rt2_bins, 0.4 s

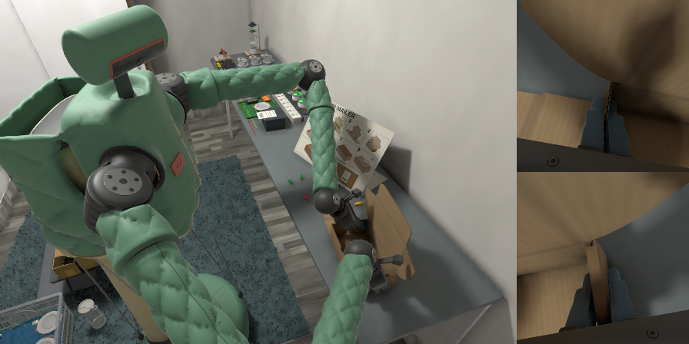R 762 -185 29, 50 9 -86, 17 -99 0, 14. L 742 43 45, 69 10 -72, 14 -99 0, 2. Base. Camera 424 -737 989, -5 76 -65, 100 2 -5

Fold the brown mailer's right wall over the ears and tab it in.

0 126 128 140 127 142 128 255 125 127 141 127 128 129 215 128 128 128
